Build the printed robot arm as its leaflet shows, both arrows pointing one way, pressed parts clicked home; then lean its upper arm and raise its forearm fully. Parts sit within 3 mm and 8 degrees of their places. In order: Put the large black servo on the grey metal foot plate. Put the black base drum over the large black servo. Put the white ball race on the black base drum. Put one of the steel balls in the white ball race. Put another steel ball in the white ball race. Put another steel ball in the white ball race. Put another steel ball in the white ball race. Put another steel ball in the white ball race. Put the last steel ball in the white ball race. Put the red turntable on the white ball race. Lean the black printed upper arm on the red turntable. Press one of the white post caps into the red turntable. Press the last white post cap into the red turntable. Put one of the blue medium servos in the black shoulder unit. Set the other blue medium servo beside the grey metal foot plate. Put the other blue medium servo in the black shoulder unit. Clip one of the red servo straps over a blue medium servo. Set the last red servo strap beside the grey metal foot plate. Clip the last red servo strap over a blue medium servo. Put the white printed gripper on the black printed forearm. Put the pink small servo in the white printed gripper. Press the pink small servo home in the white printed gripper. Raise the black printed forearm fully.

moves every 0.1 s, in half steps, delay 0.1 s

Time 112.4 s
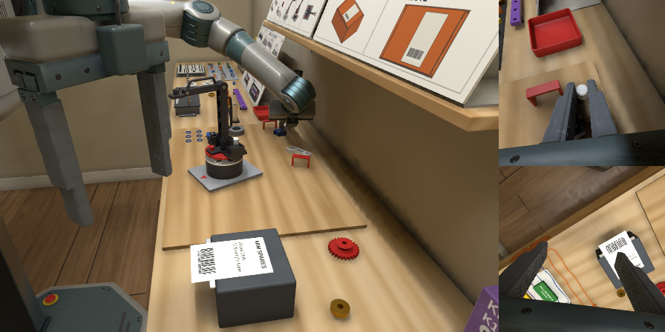C528 R470551327500600500550500587097e428501255 L530605514497561579600500503017e466525501

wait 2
L498488494
L498480486499502498500
L497476481499504498500
L495480485500506500500
L495486491500508500500
L496490495502510499500
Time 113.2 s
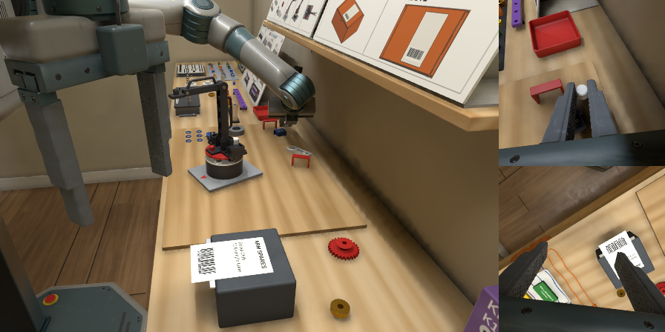C528 R470551327500600500550500587097e428501255 L530602512499561579600500501017e466523501

L495490497500516497500
L493490498499524496500
L492490497499526496500
L488490495499526496500
L485490492500522497500
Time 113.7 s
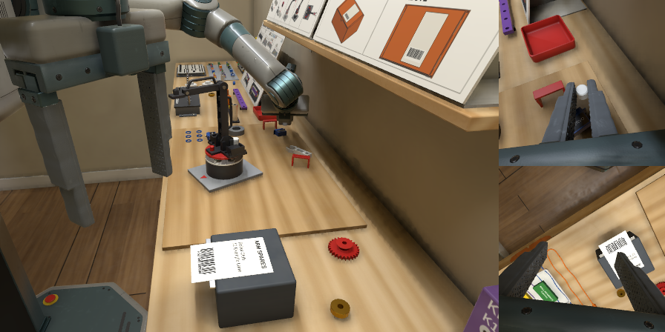C528 R470551327500600500550500587097e428501255 L529600511511561578599498488017e464519508

L481490490499522498500e491476526
L477492488499520498500e488480529
L473490487499520498500e487480530
L466490485499520498500e487484530
L461490483500522500500
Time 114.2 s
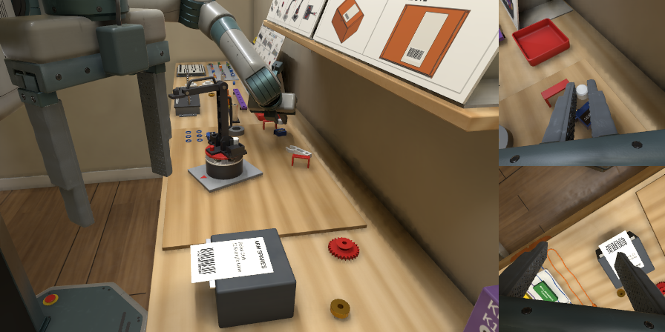C528 R470551327500600500550500587097e428500255 L525598508525561575596496471017e461515515

L452490478498522501500
L445486473498524501500
L434484467498524501500
L427484462498526501500
L426486458498526501500
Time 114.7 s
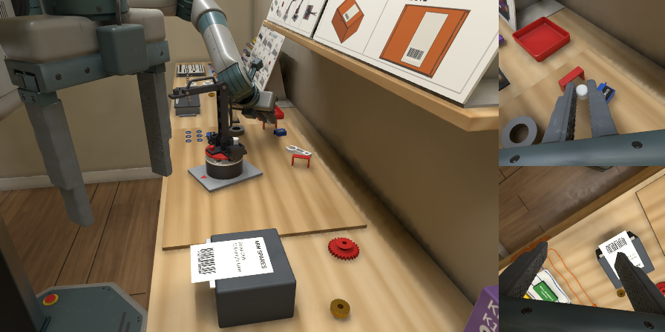C528 R470551327500600500550500587097e428501255 L515596503538562569589495455017e458511522

L428486454498524501500
L431488451500520503500
L433490447501516502500e511498482
L436492444501514502500
L436494439501512502500
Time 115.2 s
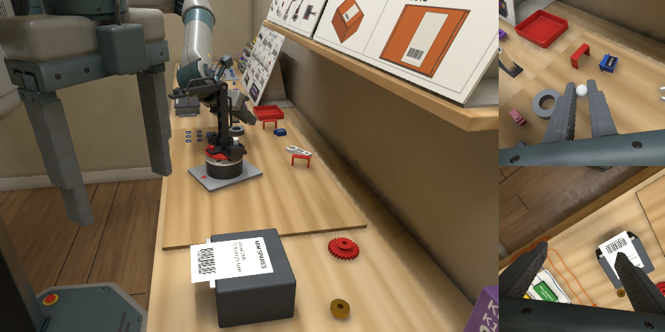C528 R470551327500600500550500587097e428500255 L500593492549563561580496440017e456509524

L433494429500510503500e528510449
L426494418501510502500e543492415
Re504504502 L420492408501508502500e552470380
L419492404501508502500e556452354
L427494413501506502500e547446350
